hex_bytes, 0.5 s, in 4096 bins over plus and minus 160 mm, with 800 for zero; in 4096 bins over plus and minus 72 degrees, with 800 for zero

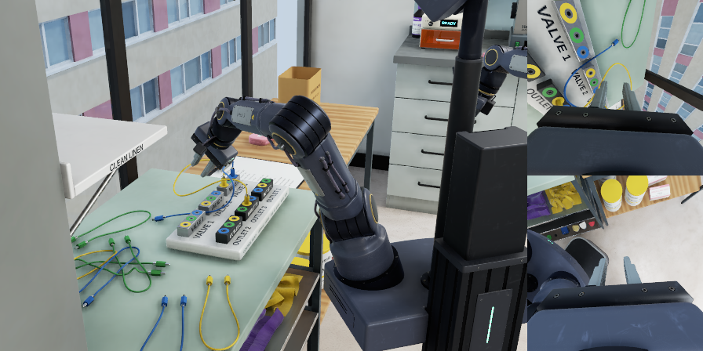R 544 576 1632, -32 93 19, 50 0 87, 30. L -166 615 1463, -44 79 44, -66 -61 44, 28. Base. Camera 788, 0 40 92, 100 1 0

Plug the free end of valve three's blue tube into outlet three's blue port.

800800800800800800B96996931A217E07AD42DBF6800800800
